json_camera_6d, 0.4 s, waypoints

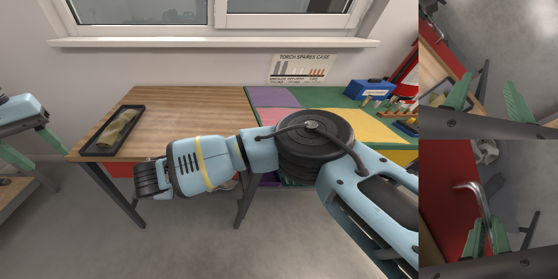R -128 141 521, 0 26 97, 0 97 -26, 12. L -355 37 313, 8 74 66, -76 47 -44, 50. Base. Head 0 42. Camera 1147, 0 -74 -67
{"right": {"position": [-0.128, 0.141, 0.521], "rotation": [1.000, 0.003, -0.001, -0.003, 0.965, -0.262], "gripper": 0.012}, "left": {"position": [-0.355, 0.037, 0.313], "rotation": [0.641, 0.472, -0.606, -0.763, 0.475, -0.438], "gripper": 0.050}, "base": [0.000, 0.000, 0.000], "head": [-0.002, 0.733]}

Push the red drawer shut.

{"right": {"position": [-0.128, 0.138, 0.524], "rotation": [1.000, 0.009, -0.008, -0.011, 0.966, -0.258], "gripper": 0.006}, "left": {"position": [-0.355, 0.037, 0.313], "rotation": [0.641, 0.472, -0.606, -0.763, 0.475, -0.438], "gripper": 0.050}, "base": [0.000, 0.000, -0.001], "head": [-0.002, 0.734]}
